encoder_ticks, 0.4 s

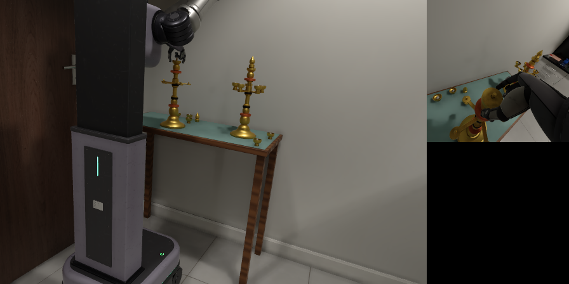R joints 133 12 67 127 87 89 -2, 398 26 1101, 40 22 -89, 49 -87 0, 34, tips 13 7 105, 12 71 105, 5 38 58, -8 34 51. Torso joints 839. Base. Camera -908 -721 1089, 90 35 -25, 38 -92 10
3564,2180,2812,3497,3041,3062,2024,34,13,7,105,12,71,105,5,38,58,-8,34,51,839,0,0,2048

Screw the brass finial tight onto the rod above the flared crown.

3603,2212,2851,3501,3090,3085,1984,34,13,7,105,12,71,105,5,37,61,-8,34,56,839,0,0,2048
